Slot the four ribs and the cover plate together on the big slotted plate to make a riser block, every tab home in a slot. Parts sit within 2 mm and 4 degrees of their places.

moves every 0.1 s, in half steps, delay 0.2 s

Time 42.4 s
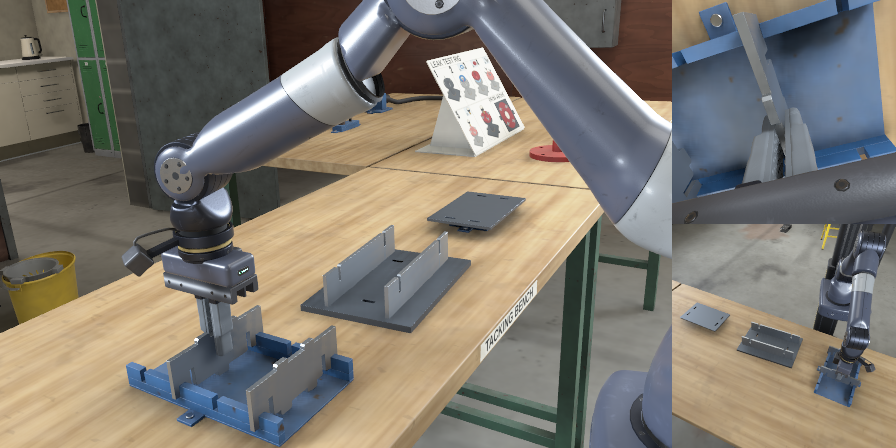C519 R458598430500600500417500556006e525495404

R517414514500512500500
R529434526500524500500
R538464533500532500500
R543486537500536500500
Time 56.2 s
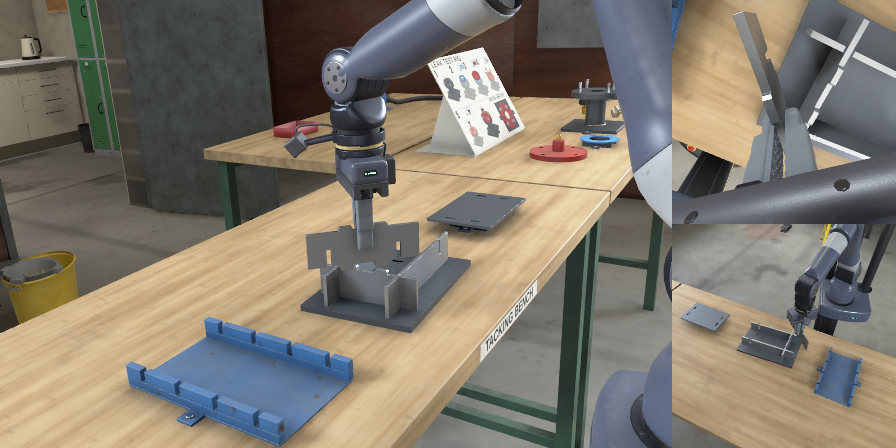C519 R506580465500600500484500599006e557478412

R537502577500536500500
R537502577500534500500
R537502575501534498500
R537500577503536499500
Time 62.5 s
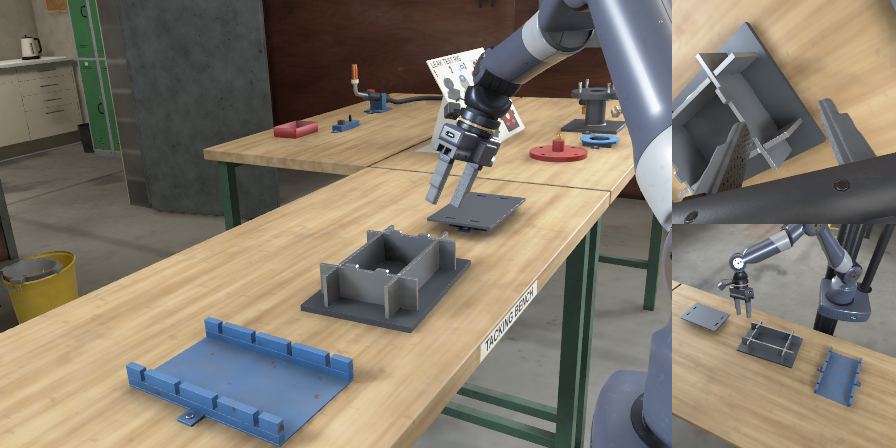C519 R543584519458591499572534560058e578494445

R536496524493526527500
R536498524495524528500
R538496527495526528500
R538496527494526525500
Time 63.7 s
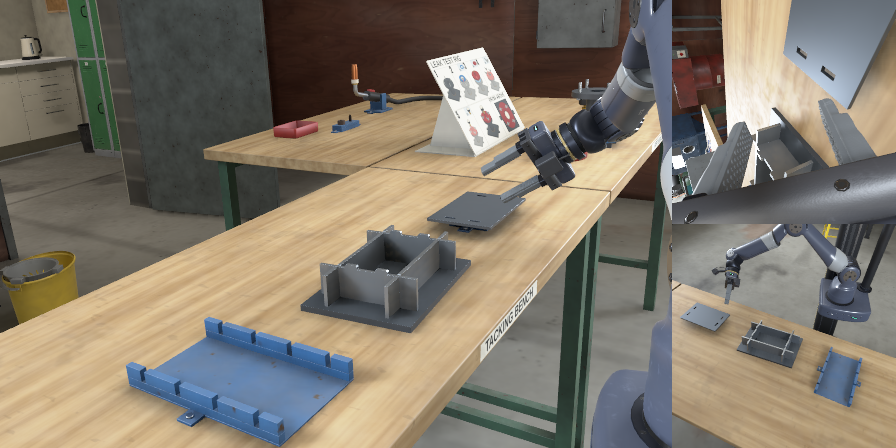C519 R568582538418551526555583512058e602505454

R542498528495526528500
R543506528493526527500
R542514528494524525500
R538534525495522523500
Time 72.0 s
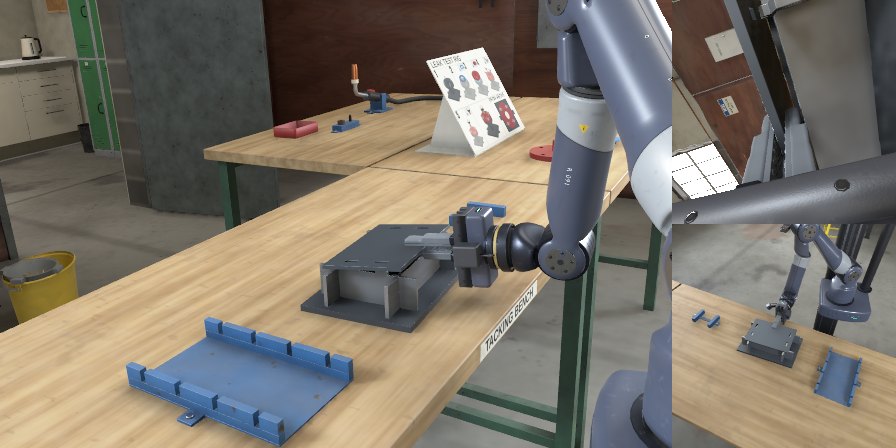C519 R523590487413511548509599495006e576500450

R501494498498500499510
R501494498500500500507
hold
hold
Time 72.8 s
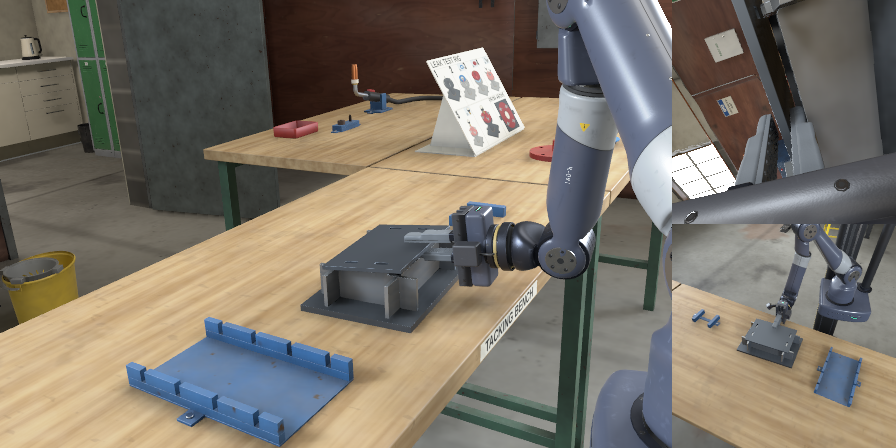C519 R523589487413511548509599495013e576499449

R524494484
R524494484
R521494488500500500534
hold
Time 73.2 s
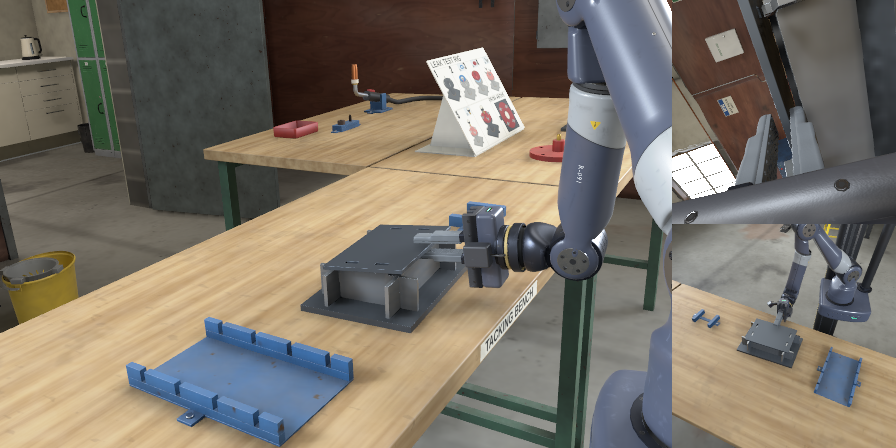C519 R527589484413511548510599495013e578499449

hold
hold
hold
hold
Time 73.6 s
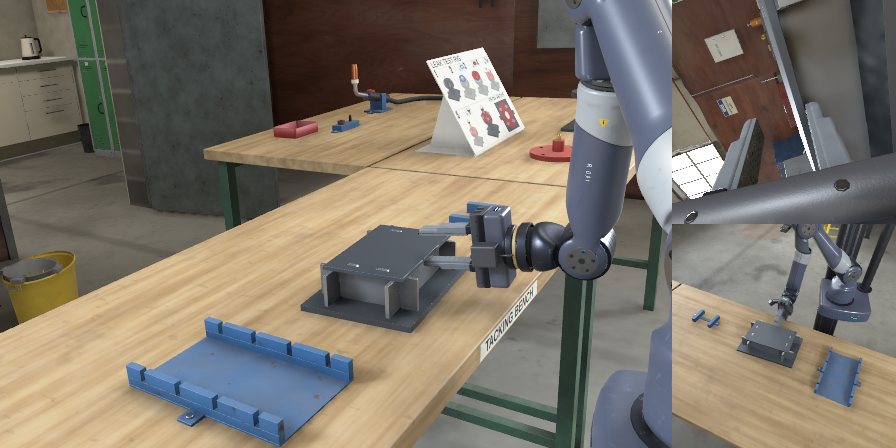C519 R529589483413511548510599495042e580498449

R501500498
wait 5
R500500500
hold
hold
hold
R511500493
R522498484
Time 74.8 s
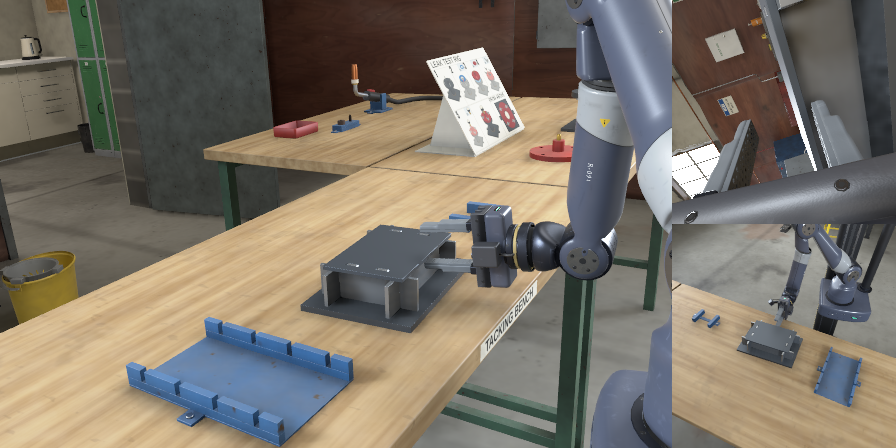C519 R529589483413511548510599495047e581498449

R535494475
R543486470
R538466474
R524442483
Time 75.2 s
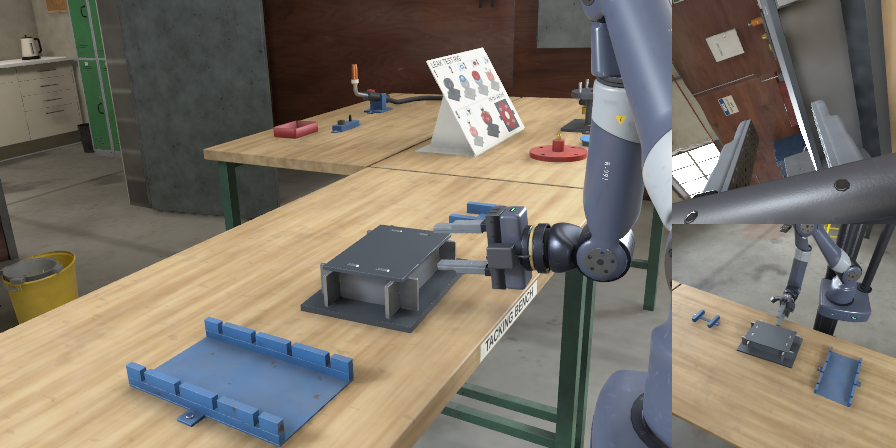C519 R535588479413511548510599495047e585498449

R512430489
R506428494
R503446497
R503464499
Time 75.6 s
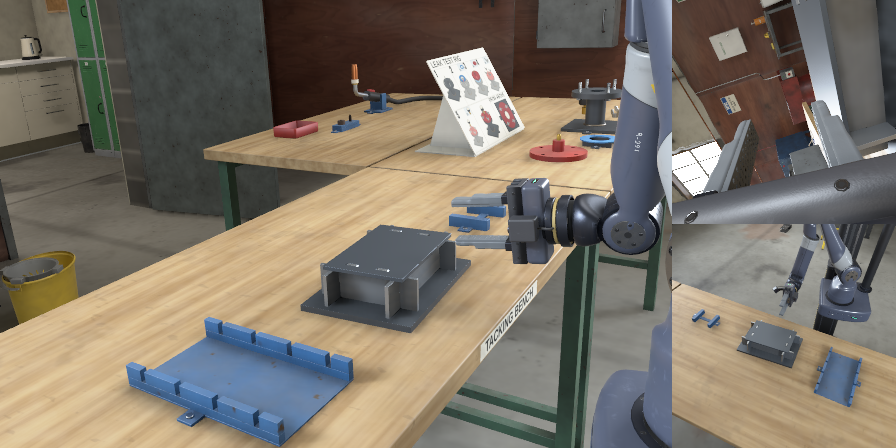C519 R540575476413511548510599495047e590487438

R500482500
R500494500
hold
hold
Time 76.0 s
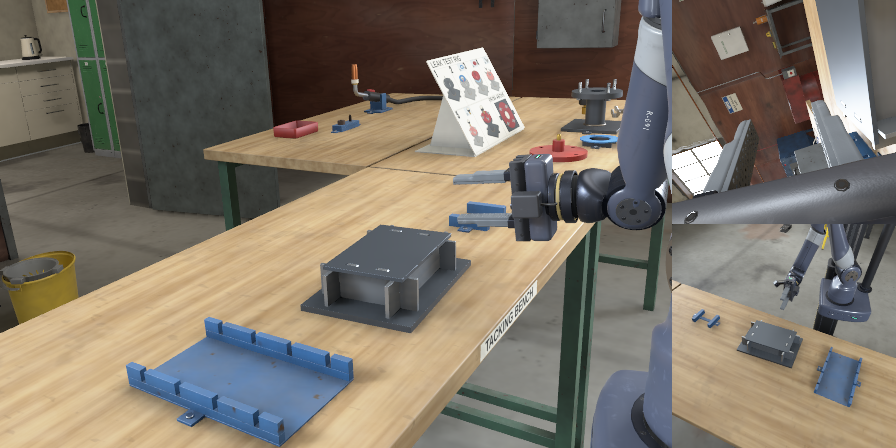C519 R540569476413511548510599495047e590480428

hold
hold
hold
hold
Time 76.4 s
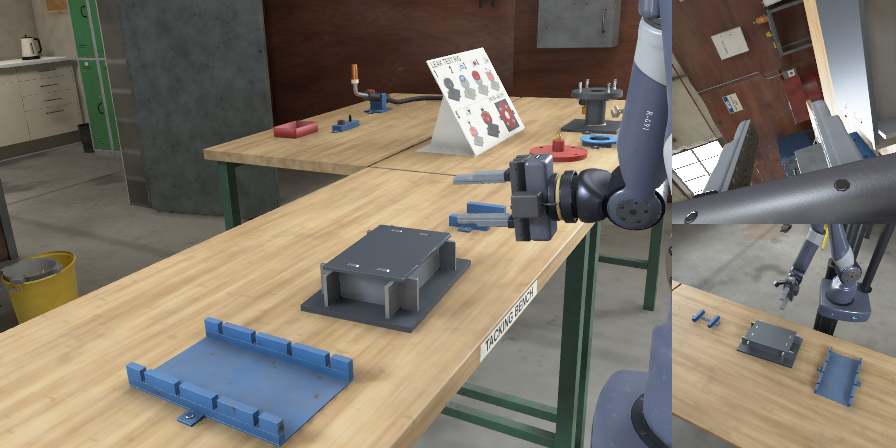C519 R540569476413511548510599495047e590480428

hold
hold
hold
hold
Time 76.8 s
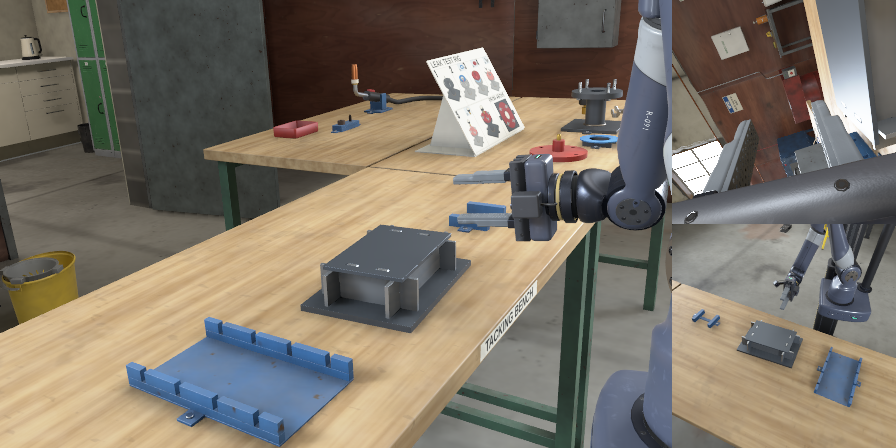C519 R540569476413511548510599495047e590480428

done
